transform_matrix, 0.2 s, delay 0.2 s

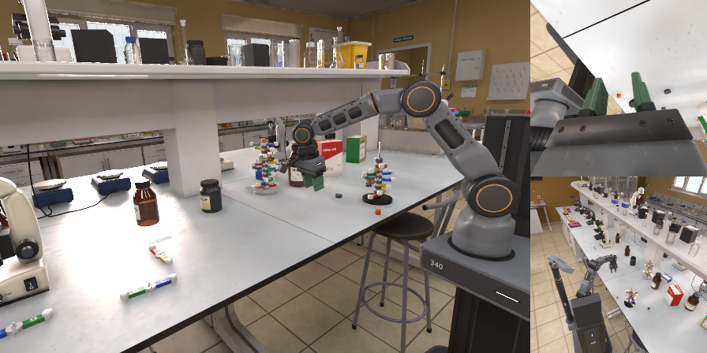R 331 -409 1062, -20 0 -98, -1 -100 0, 40. Base. Camera 971 379 1369, -48 -84 -26, -86 50 -5
matrix: 0.981 -0.007 -0.195 0.331 -0.006 -1.000 0.003 -0.409 -0.195 -0.002 -0.981 1.062; gripper: 0.040
base: 0.000 0.000 0.000

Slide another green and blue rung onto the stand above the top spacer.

matrix: 0.998 0.017 0.060 0.448 0.017 -1.000 0.003 -0.391 0.060 -0.002 -0.998 1.039
